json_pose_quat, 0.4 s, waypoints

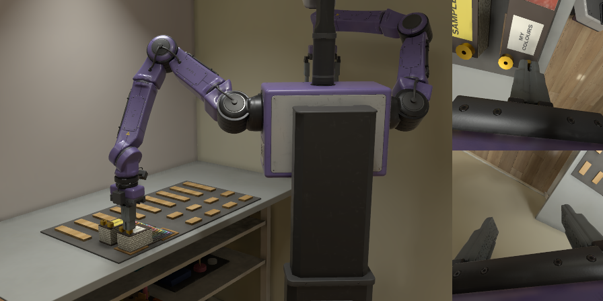R 484 -76 461, 0 0 -100, 0 100 0, 94. L 48 557 90, 0 0 -100, -56 -83 0, 4. Base. Camera -1448 280 678, 97 -1 -24, -1 -100 -1
{"right": {"position": [0.484, -0.076, 0.461], "rotation": [0.000, 0.001, 1.000, 0.000], "gripper": 0.094}, "left": {"position": [0.048, 0.557, 0.090], "rotation": [0.001, -0.956, 0.294, -0.001], "gripper": 0.004}, "base": [0.000, 0.000, 0.000]}

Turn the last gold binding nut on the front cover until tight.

{"right": {"position": [0.483, -0.075, 0.461]}, "left": {"position": [0.048, 0.558, 0.088], "rotation": [0.000, -0.678, 0.735, -0.002], "gripper": 0.007}}
